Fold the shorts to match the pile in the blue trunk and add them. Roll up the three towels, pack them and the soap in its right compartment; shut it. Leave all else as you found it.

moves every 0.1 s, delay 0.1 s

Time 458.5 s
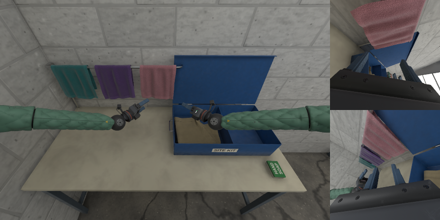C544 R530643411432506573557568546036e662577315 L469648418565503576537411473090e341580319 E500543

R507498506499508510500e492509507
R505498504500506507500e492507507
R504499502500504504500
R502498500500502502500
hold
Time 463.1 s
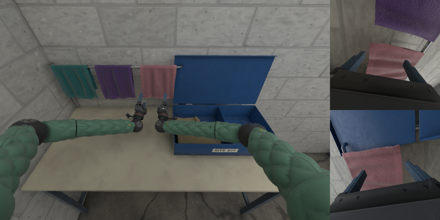C544 R502661448513472595504596528110e597626338 L461660449513473595496404473108e367610329 E500543

R507496518 L506493525e522501514
R505494515 L505492519e519500512
R503492512 L503491513
R502491511 L502491511
R502490509 L502490508
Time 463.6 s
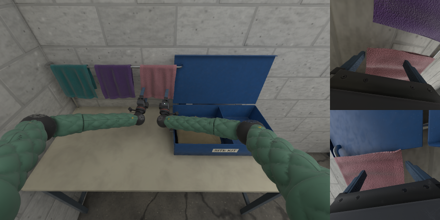C544 R505659457513472595504596527110e595624339 L463658460513473595496404473108e373609333 E500543

R502489503 L502489502
R501487497 L501487497
R500486494 L501486495
R500485494 L501485494
R501486495e497495504 L500486495
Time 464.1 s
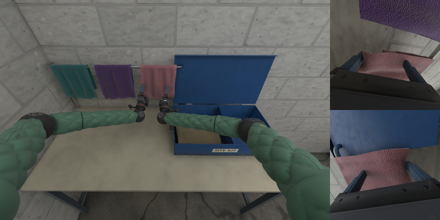C544 R505654458513472595504596527110e596622340 L463652462513473595496404473108e372607333 E500543

R501487495 L501486495
R501487496 L501486495e503495504
R500490496500500500484 L501490496500500500490
R500497498 L501498498500500500490
R501504500500500500469 L501505500500500500490
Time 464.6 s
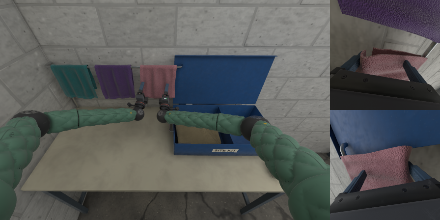C544 R505648457513472595504596527110e599619341 L463647460513473595496404473108e369604333 E500543

R502506501 L501506501501500500490
R501506501500500500484 L502506501500500500490
R501507500 L502506500500500500490
R501506500500500500490 L501506500500500500490
R502506500500500500490 L501506500500500501490
